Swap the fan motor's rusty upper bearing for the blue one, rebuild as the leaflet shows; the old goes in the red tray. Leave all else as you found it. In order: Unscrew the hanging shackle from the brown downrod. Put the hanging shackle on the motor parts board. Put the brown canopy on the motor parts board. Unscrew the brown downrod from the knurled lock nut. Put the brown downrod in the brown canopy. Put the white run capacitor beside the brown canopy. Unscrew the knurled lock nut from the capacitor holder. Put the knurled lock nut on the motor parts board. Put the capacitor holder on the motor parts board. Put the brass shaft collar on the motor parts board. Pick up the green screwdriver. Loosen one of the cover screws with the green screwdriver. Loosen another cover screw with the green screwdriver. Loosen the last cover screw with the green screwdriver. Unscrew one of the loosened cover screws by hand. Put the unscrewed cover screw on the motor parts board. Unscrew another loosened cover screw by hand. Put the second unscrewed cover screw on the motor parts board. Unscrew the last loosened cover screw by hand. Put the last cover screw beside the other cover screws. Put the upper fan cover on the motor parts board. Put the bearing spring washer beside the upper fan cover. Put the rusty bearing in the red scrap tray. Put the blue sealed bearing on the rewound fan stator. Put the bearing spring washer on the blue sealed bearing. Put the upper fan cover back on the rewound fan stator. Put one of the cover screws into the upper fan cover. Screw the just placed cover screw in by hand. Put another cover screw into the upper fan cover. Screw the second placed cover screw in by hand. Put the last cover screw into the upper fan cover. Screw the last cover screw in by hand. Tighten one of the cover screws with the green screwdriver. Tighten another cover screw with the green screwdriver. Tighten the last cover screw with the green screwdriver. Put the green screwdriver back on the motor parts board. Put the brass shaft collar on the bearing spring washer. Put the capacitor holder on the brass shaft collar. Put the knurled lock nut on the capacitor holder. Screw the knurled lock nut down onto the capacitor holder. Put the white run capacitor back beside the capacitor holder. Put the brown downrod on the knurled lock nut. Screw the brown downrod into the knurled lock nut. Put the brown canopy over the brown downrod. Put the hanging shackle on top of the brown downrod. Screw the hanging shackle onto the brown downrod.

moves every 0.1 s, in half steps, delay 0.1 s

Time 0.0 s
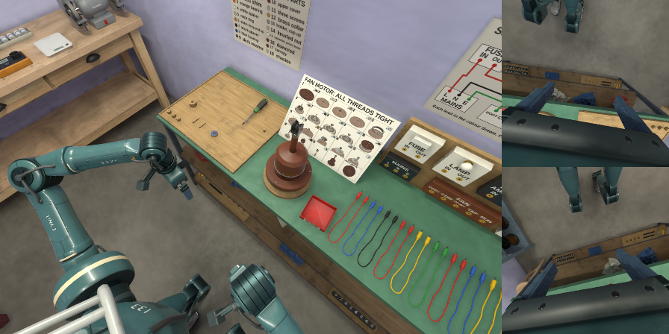C559 R501664262500600501431499572110e541644208 L439671342500600500432500573110e366623328

hold
R500496500 L500496500
R500488500e500488500 L500488500e500488500
R500478500e500476500 L500478500e500476500
R500468500e500466500 L500468500e500466500
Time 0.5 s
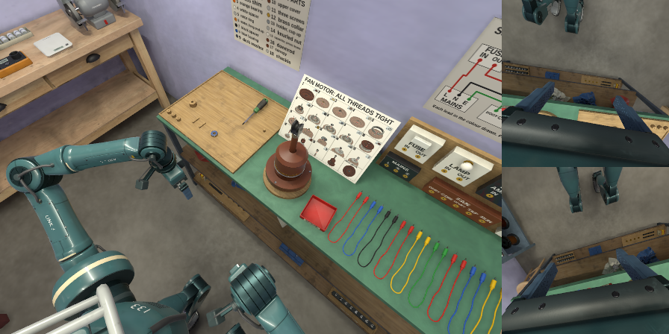C559 R501661262500600501431499572110e540641208 L439668342500600500432500573110e366621328

R500458500e500460500 L500458500e500460500
R500448500e498452501 L500448500e501454497
R500448500e498454501 L500450500e501454497
R500456500e498458501 L500456500e500458500
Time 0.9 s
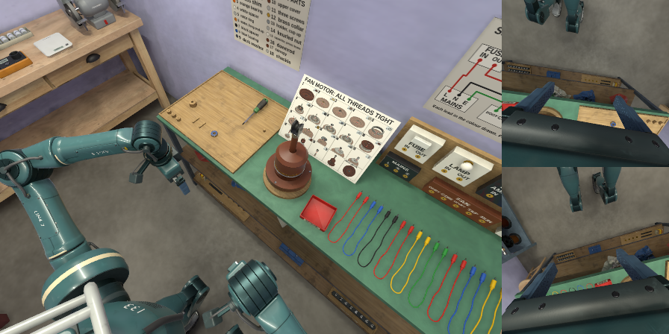C559 R501650262500600501431499572110e540631208 L439657342500600500432500573110e366612327

R500460500e500460500 L500458500e500460500
R500462500e500460500 L500462500e500460500
R500460500e500460500 L500460500e500460500
R500462500e500462500 L500462500e500460500
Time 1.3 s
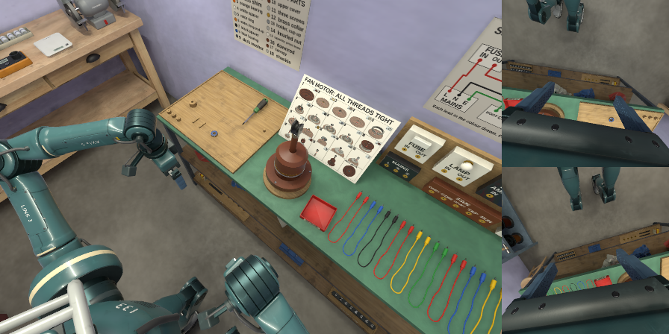C559 R501641262500600501431499572110e540623208 L439648342500600500432500573110e366603327

R500460500e500460500 L500460500e500460500
R500462500e500460500 L500462500e500460500
R500460500e500460500 L500460500e500460500
R500460500e500460500 L500460500e500460500
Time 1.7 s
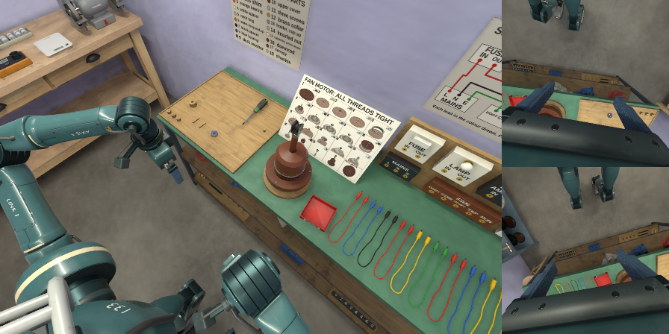C559 R501634262500600501431499572110e540614208 L439641342500600500432500573110e366594327

R500458500e500458500 L500458500e500460500
R500460500e500460500 L500460500e500460500
R500462500e500462500 L500462500e500462500
R500462500e500462500 L500462500e500462500
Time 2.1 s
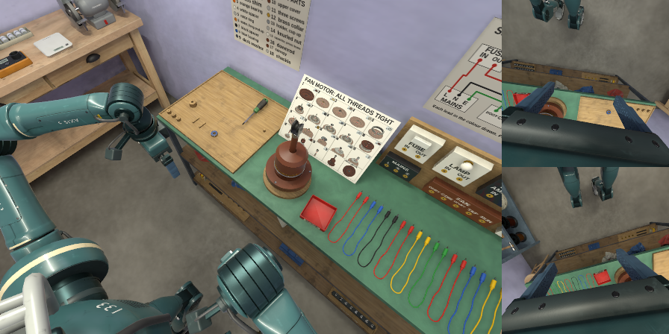C559 R501625262500600501431499572110e540605208 L439632342500600500432500573110e366586327

R500464500e500462500 L500462500e500462500
R500464500e500462500 L500462500e500462500
R500468500e502464499 L500468500e499462503
R500476500e504470498 L500476500e497466504
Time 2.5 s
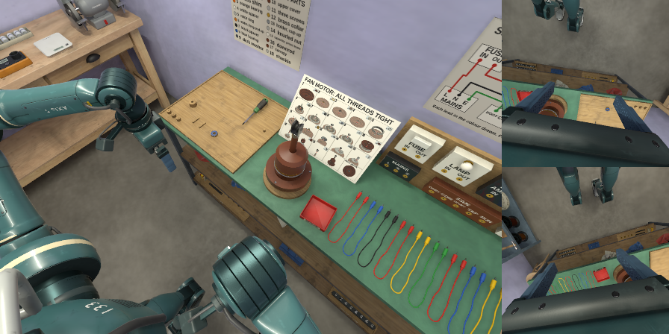C559 R501617262500600501431499572110e540597208 L439624342500600500432500573110e366577327

R500488500
hold
hold
hold
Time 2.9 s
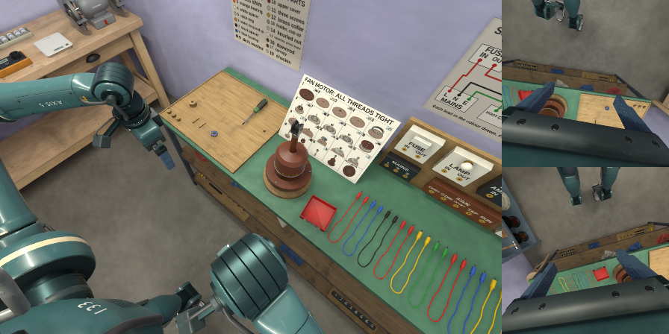C559 R501616262500600501431499572110e541596208 L439623342500600500432500573110e366575328

hold
L500498500
hold
L496498502500498500500
L491498505499496498500
L483496507498492496500
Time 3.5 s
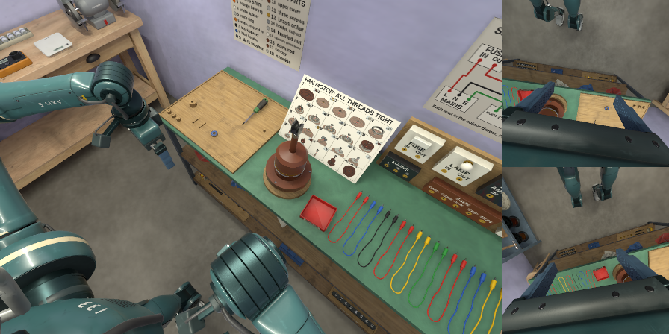C559 R501616262500600501431499572110e541595208 L438623343501600500431500572110e365576328

L478494509500488496500e474506493
L474494511499486494500e470508491
L470496511496486493500e464514492
L464498513496484493500e460520494
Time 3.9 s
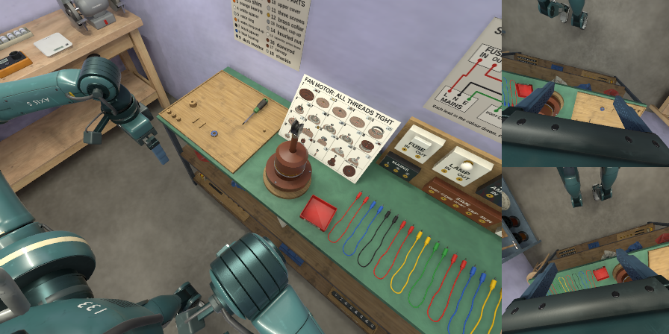C559 R501616262500600501431499572110e541595208 L433622345505600499424505565110e358578326

L461500512495482491500e458526493
L460502510493480490500e455532492
L461504507490478490500e455536492
L462508505490480490500e456542494
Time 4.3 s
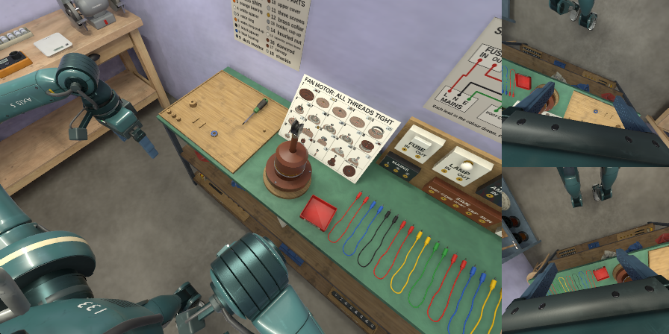C559 R501616262500600501431499572110e541595208 L424622347513599495416514552110e348585325

L465512503489482488500e458550497
L472516499486482487500e462556500
L479520495484484488500e469562505
L486524491484488486500e474566507
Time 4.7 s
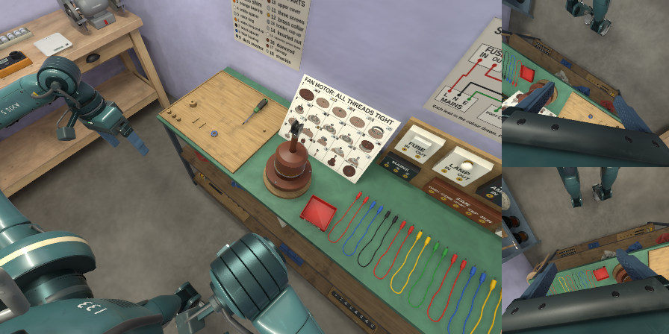C559 R501616262500600501431499572110e541595208 L418626347524596488412527539110e340597325

L495526487482490487500e481568510
L506524481482494487500e492568515
L515524476483498489500e501570520
L523522472483502489500e514568527
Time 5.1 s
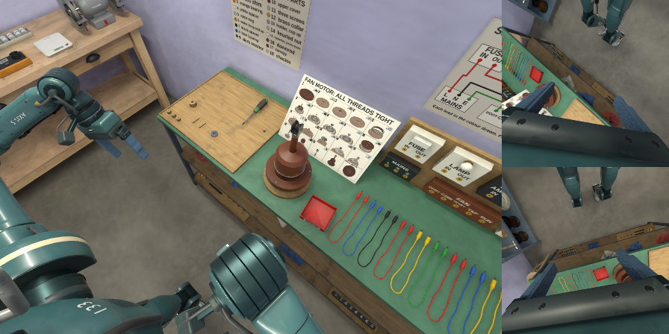C559 R501616262500600501431499572110e541595208 L419632342535590475414542530110e338613328

L533518469484504491500
L541514462485508492500e534560534
Re500500500 L546508458486512496500e548556540
L549504456492516498500e556542541
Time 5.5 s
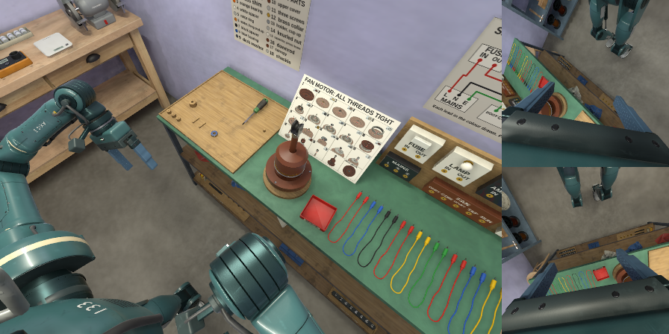C559 R501616262500600501431499572110e541595208 L428634335538585464418549530110e344625335

L552498450496518500500e563528541
L552494448498520501500e571516539
L547492448502520504500e569508536
L543490445506520506500e570496533
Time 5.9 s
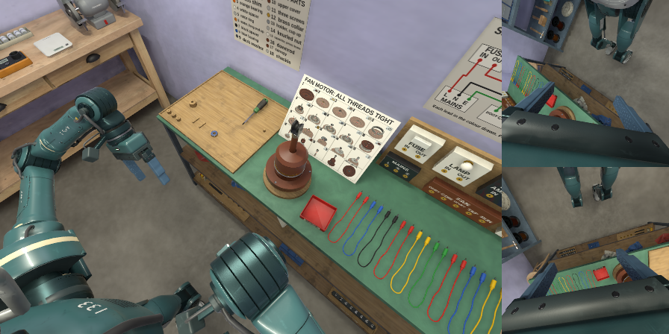C559 R501615262500600501431499572110e541595208 L438634325531586459422548541110e359630343

L539488445508520507500e574480529
L534488448514518509500e569474524
L528490451516518509500e568468521
Re501500497 L524490456516516509500e562460515
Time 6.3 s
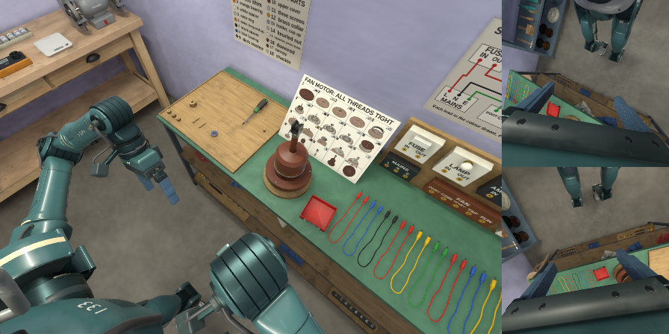C559 R501615262500600501431499572110e541595208 L445631314520591463426538555110e375624349

L519490458519514510500e557452508
L514492463521512509500e552454504
L513494468521510509500e547452500
L508496473521506509500e543452495
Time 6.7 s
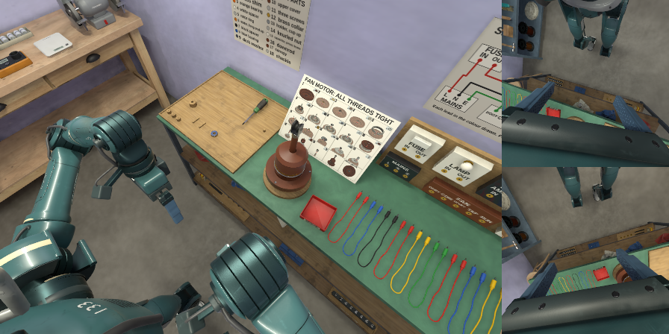C559 R501616262500600501431499572110e540595207 L449630306509597476429523567110e386614350

L506496477520506508500e537456494
L504496482520506508500e532458492
L502498487519504506500e525462491
L502498490516502505500e520466491
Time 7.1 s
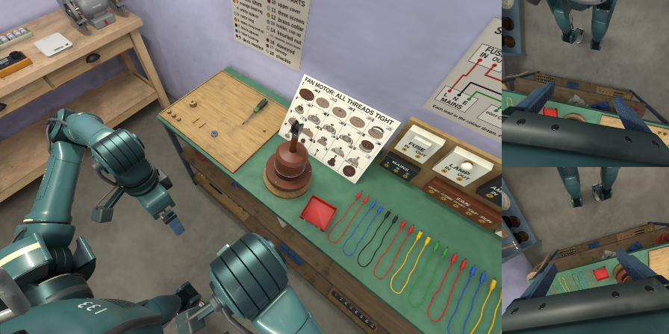C559 R501616262500600501431499572110e540595207 L450629302503600491431508572110e394605348

L500498491514502504500e516472492
L501498493511502503500e512478493
L500500496506500503500
L499500498503500501500
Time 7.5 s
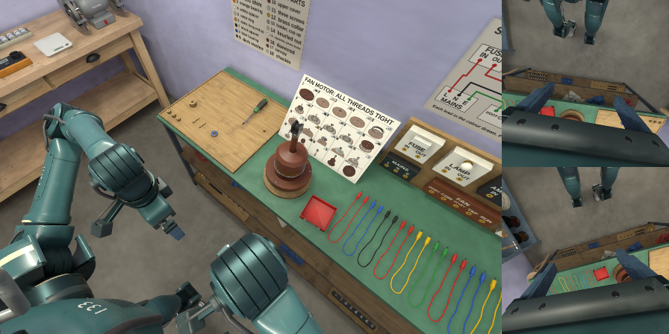C559 R501615262500600501431499572110e541595207 L450629300500600499431500572110e397600346

L500500500
hold
hold
hold
R503508501496506505460e501496493 L517502498500500500460e506484494
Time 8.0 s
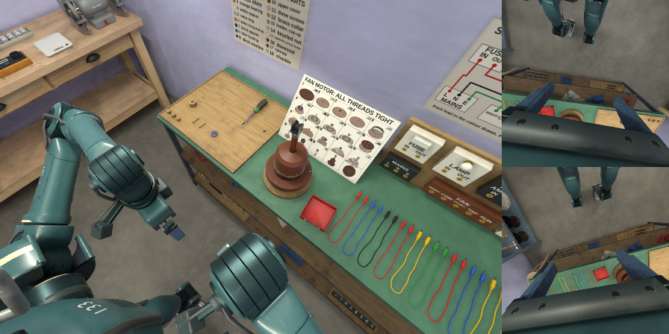C559 R501616262500600501431499572110e541595207 L450629300500600500431500573110e397600346

R506516499491514509460e501490484 L537504496500500500460e518474488
R511528499488526516460e500490475 L565506495502500499460e547478486
R513536500484534522460e503494471 L587510493502500499460e570490483
R517540502483540527460e506502472 L597512491500500500465e582494479
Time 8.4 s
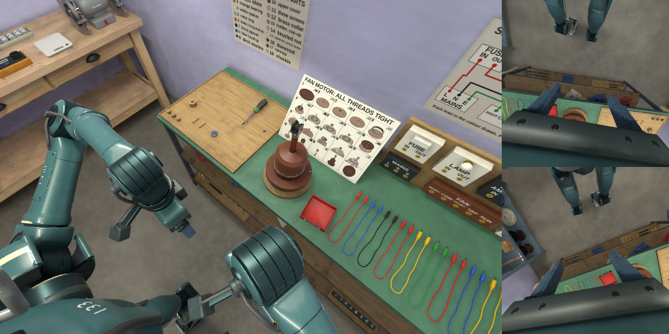C559 R503622262486599492448500585072e541593203 L465630299500600500431500573074e406596344

R517540502484540529463e512520476 L600512492
R514540504486540530500e517534480 L602512491
R514540504489538531500e517540477 L599510490
R514540506492540532500 L601510490
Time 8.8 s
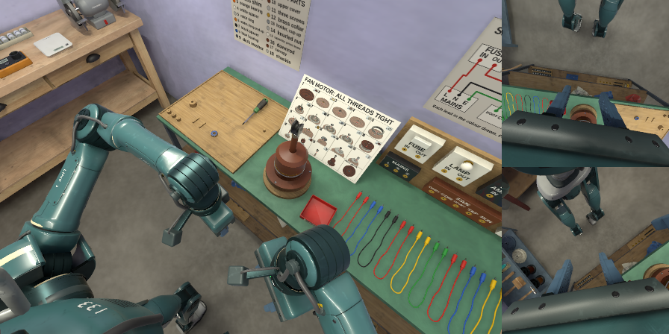C559 R506630263464593489472500596041e544599198 L484632297499600500431500573052e424595337

R515538508494540531500 L599512490502500499500
R514540509496540531500 L600512492
R515538510499540532500 L596510492
R515536510502540533500 L573508493501500497500
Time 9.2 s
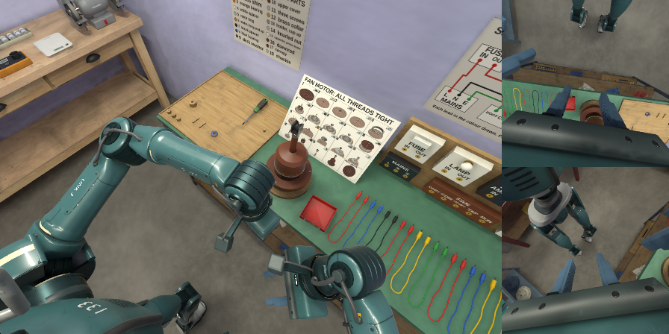C559 R509638264441581501501500600040e547609191 L505634295499600500431499573052e440597327

R517536511503538532500 L550506496
R517538511505540531500 L524502499
R518538513510540531500 L507500501
R519536515511540530500
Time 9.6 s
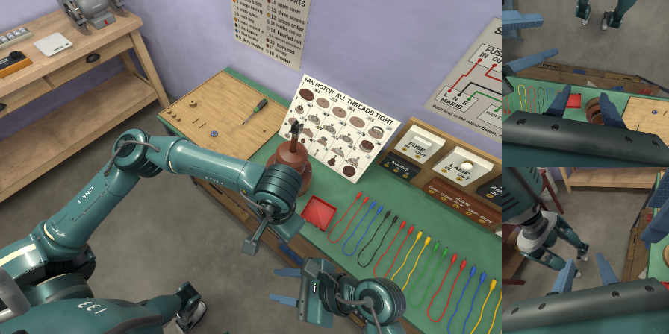C559 R514647267426562527534500594040e547619180 L511635295500600500431500573052e444597323

R521534514513540529500
R523534513515538528500
R524536515517538527500
R524534515519540526500
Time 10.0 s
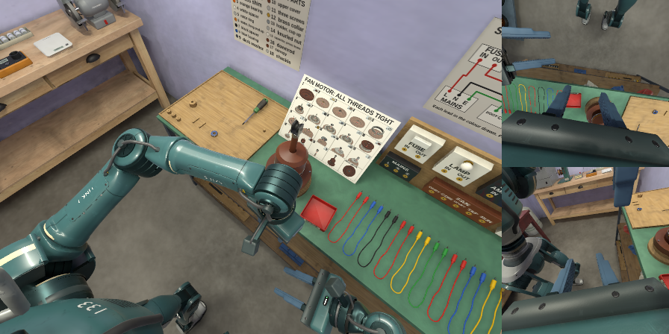C559 R518654270426544551556500583040e545628168 L511635295500600500431500573052e444597323

R525534514520540525500
R527534513524540524500
R527532513524538519500
R523528508516530514500
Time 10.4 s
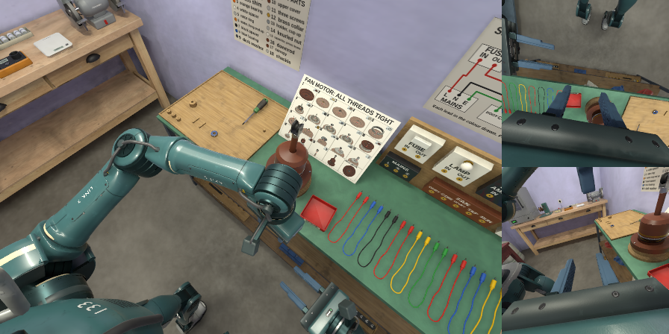C559 R524661273439521576578500563040e541635159 L511635295500600500431500573052e444597323

R514518506512520510500
R506508503
hold
R500500500500500500500
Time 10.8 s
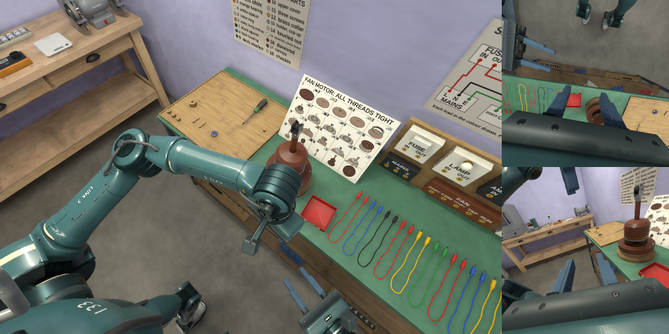C559 R526663274445514582583500555040e540637157 L511635295500600500431500573052e444597323

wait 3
B502501500
B509504501
B519508502
B529513504
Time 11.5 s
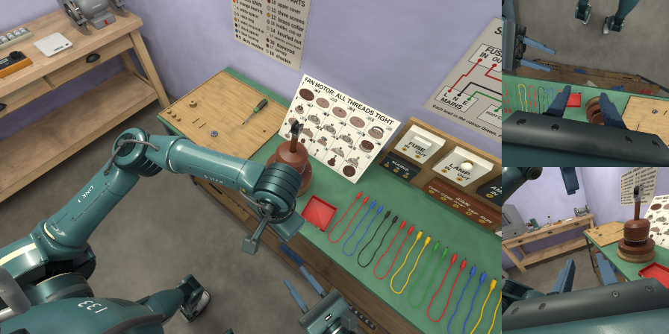C559 R526663276445514582583500555040e541637161 L512635297500600501431500573052e445597327

B538518505
B546521505
B553524505
B557525506
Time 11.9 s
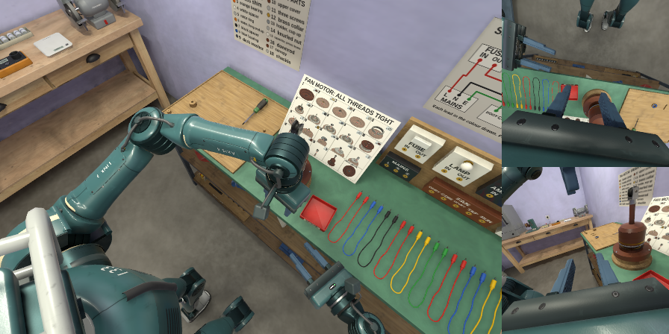C559 R533663295444514582582500557040e550637183 L518635316500600501430500572052e452597347

B559527507
B561528508
B560528507
B560527507
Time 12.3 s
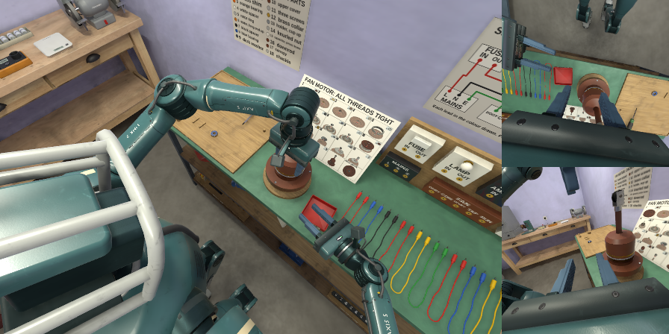C559 R543663328442514580581500559040e561637212 L528635348500600500428500570052e459597374

L502500499 B556525506
B551523506
B544520505
B536516504
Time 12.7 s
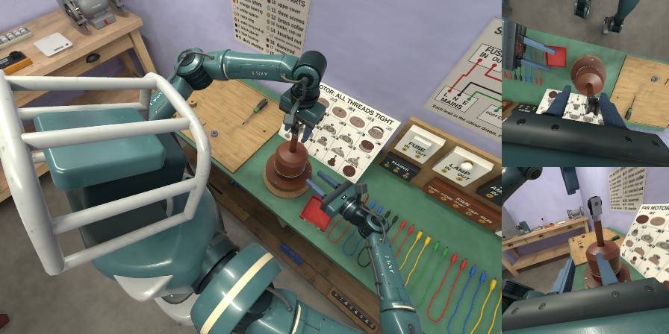C559 R550664353441515579580500560040e571637237 L535635373500600500427500569052e466597397

B527512503
B517508502
hold
hold
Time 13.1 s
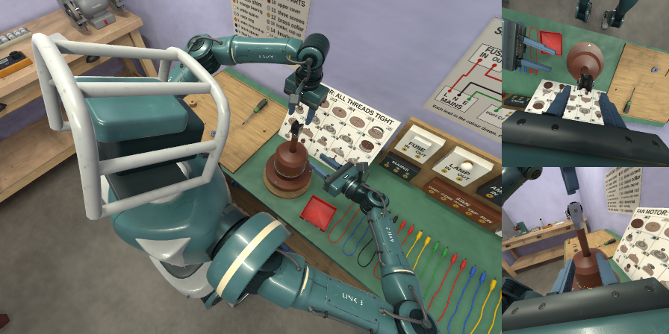C559 R553664362440514579580500561040e574637247 L537635382500600500427500568052e468597406

hold
hold
hold
hold
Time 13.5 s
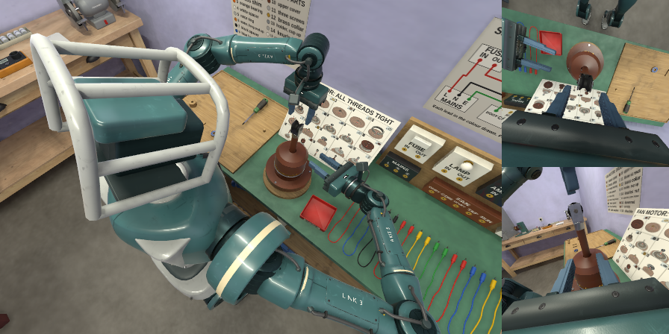C559 R552663361440514579580500561040e574637246 L537635381500600500427500568052e468597405

hold
R489500513504500503500 L500510496
R475500529508500507500 L499524494
R460500548515498510500 L497538495498498501500
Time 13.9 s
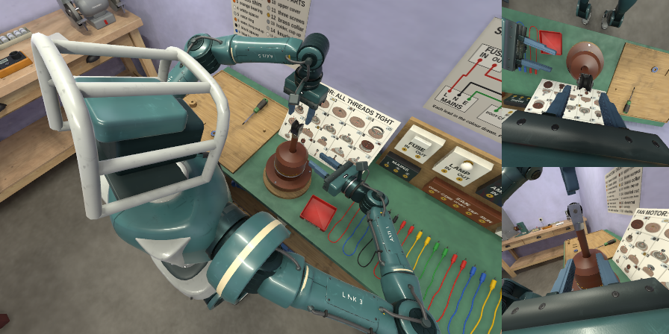C559 R550663365440511579580500561040e574640249 L537637381500600500427500568052e468598406

R452500559517498511500 L497546495
R453500557512500510500 L498550496
R462500547 L500546500
R468498542503500501500 L500536500
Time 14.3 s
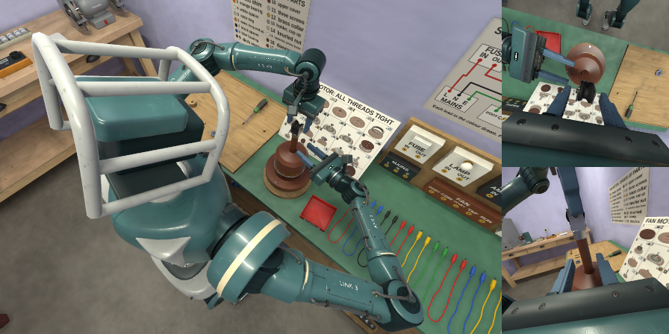C559 R541663375439500579579500561040e575648259 L537646380500600500426500567052e468603408

R471500538 L500524500500500500472
R479500529 L500512500
R485500519
hold
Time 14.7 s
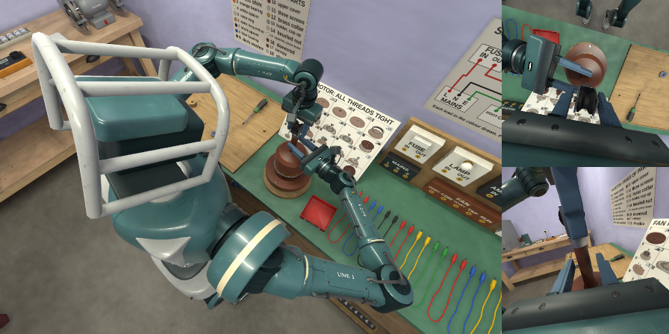C559 R536663382439500579579499561040e575651265 L537651380500600500426500567035e468605409

hold
R500500500
R500500500500500500470
hold
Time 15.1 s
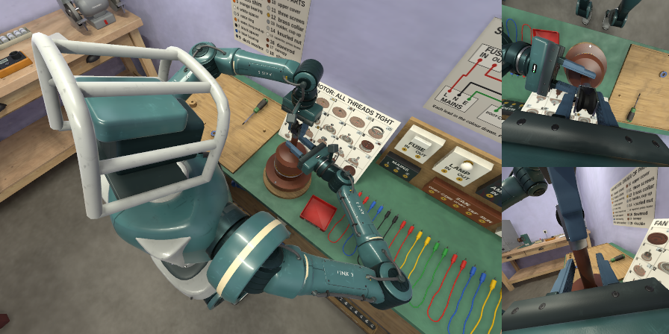C559 R535663383439500579579499561037e575651266 L537651380500600500426500567035e468605409

hold
hold
hold
hold
